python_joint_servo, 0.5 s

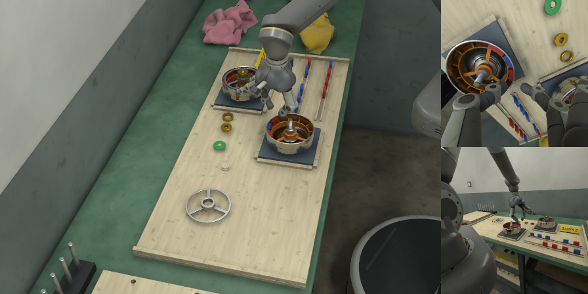R joints -45 30 -14 106 -14 51 28, 520 265 118, 8 -11 -99, 99 -13 9, 25, tips 0 -26 176, 30 122 160, 0 22 178, -30 124 157. Torso joints 807. Camera -224 1376 1174, 49 -56 -67, -78 -62 -6
arm.servo_j([-0.790, 0.532, -0.247, 1.856, -0.243, 0.885, 0.483])
arm.gripper.move(0.025)
arm.move_thumb(0.000, -0.026, 0.176)
arm.move_index(0.030, 0.122, 0.160)
arm.move_middle(0.000, 0.022, 0.178)
arm.move_ring(-0.030, 0.124, 0.157)
torso.move(0.807)

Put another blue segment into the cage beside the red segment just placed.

arm.servo_j([-0.436, 0.460, -0.171, 1.960, -0.184, 0.772, -0.023])
arm.gripper.move(0.024)
arm.move_thumb(0.000, -0.025, 0.176)
arm.move_index(0.030, 0.126, 0.156)
arm.move_ring(-0.030, 0.124, 0.158)
